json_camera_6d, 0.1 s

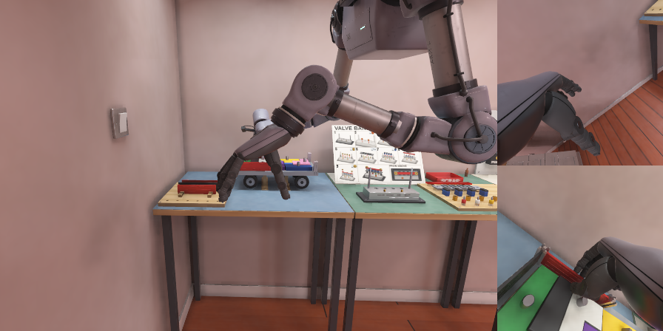R 43 -59 1468, 1 94 33, 0 -33 94, 17, tips 15 29 125, 22 61 126, 5 61 125, -11 40 66, -27 38 59. L 13 55 572, 1 99 15, 100 0 -9, 96, tips 15 12 123, 26 -105 124, 5 -106 125, -16 -106 122, -40 -102 103. Base. Camera 415, 0 -97 -24
{"right": {"position": [0.043, -0.059, 1.468], "rotation": [-1.000, 0.014, 0.001, -0.004, -0.327, 0.945], "gripper": 0.017, "thumb": [0.015, 0.029, 0.125], "index": [0.022, 0.061, 0.126], "middle": [0.005, 0.061, 0.125], "ring": [-0.011, 0.040, 0.066], "little": [-0.027, 0.038, 0.059]}, "left": {"position": [0.013, 0.055, 0.572], "rotation": [0.089, -0.155, 0.984, 0.996, 0.001, -0.089], "gripper": 0.096, "thumb": [0.015, 0.012, 0.123], "index": [0.026, -0.105, 0.124], "middle": [0.005, -0.106, 0.125], "ring": [-0.016, -0.106, 0.122], "little": [-0.040, -0.102, 0.103]}, "base": [0.000, 0.000, 0.000]}

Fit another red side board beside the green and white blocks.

{"right": {"position": [0.043, -0.077, 1.464], "rotation": [-1.000, 0.016, 0.001, -0.004, -0.328, 0.945], "gripper": 0.016, "thumb": [0.015, 0.031, 0.125], "index": [0.021, 0.061, 0.126], "middle": [0.005, 0.061, 0.125], "ring": [-0.011, 0.040, 0.066], "little": [-0.027, 0.038, 0.059]}, "left": {"position": [0.013, 0.054, 0.572], "rotation": [0.089, -0.155, 0.984, 0.996, 0.001, -0.090], "gripper": 0.096, "thumb": [0.015, 0.012, 0.123], "index": [0.026, -0.105, 0.124], "middle": [0.005, -0.106, 0.125], "ring": [-0.016, -0.106, 0.122], "little": [-0.040, -0.102, 0.103]}, "base": [0.000, 0.000, 0.000]}
